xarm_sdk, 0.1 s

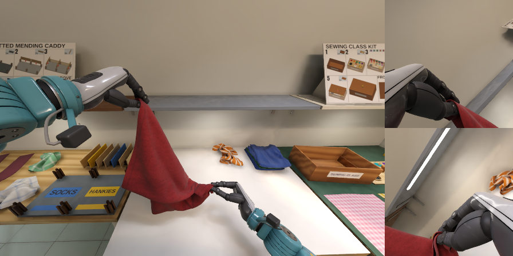R 480 -79 965, 25 97 8, 97 -25 0, 0, tips 16 39 125, 21 50 126, 5 46 125. L 491 130 1275, 70 -32 -64, -59 26 -77, 0, tips 16 -41 125, 22 -53 126, 3 -47 125. Base. Head 0 28. Camera 169 0 1367, 89 0 -46, 0 -100 0
right.set_servo_cartesian([480.5, -78.8, 965.1, -1.1, -85.2, -103.3])
right.set_gripper_position(0)
right.move_thumb(15.6, 38.7, 125.0)
right.move_index(21.3, 50.0, 125.6)
right.move_middle(5.2, 46.3, 125.4)
left.set_servo_cartesian([490.8, 129.5, 1275.3, -129.8, -0.4, -114.3])
left.set_gripper_position(0)
left.move_thumb(15.6, -41.2, 125.1)
left.move_index(21.8, -52.6, 126.2)
left.move_middle(3.4, -46.6, 125.1)
base.move(0.0, 0.0, 0.0)
head.move(0.0, 27.5)

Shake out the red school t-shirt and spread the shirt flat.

right.set_servo_cartesian([480.4, -75.8, 960.2, -2.1, -85.0, -102.2])
right.set_gripper_position(5)
right.move_thumb(19.5, 71.8, 109.1)
right.move_index(18.6, 28.1, 114.8)
right.move_middle(4.9, 36.4, 119.2)
left.set_servo_cartesian([490.9, 127.6, 1276.3, -129.8, -0.3, -114.0])
left.move_thumb(18.5, -74.3, 108.8)
left.move_index(18.8, -30.0, 115.2)
left.move_middle(4.7, -35.8, 119.1)
